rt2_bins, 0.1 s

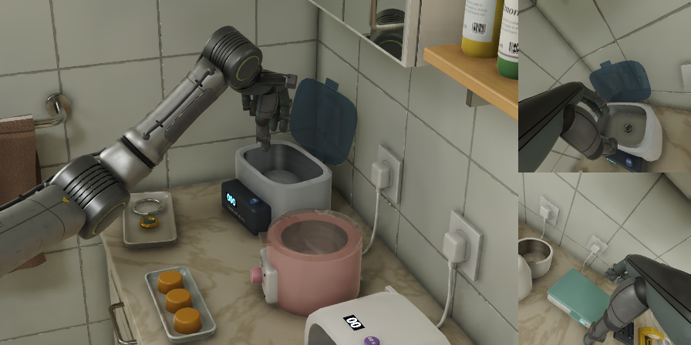R 687 -495 233, 0 0 -100, 100 0 0, 114, tips 18 -13 147, 25 124 148, 5 125 149, -15 125 145, -33 123 122. L 756 734 196, 9 11 -99, -62 -77 -15, 52, tips 18 -21 148, 28 -90 149, 8 -90 149, -12 -48 79, -25 -47 71. Camera 259 -654 862, 29 84 -45, 95 -32 0

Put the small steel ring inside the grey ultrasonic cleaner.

0 128 128 128 128 128 128 0 128 128 128 128 128 128 128 128 128 128 128 128 128 128 128 127 128 128 128 128 128 140 128 128 128 128 128 128 128 128 128 128 128 128 128 128 128
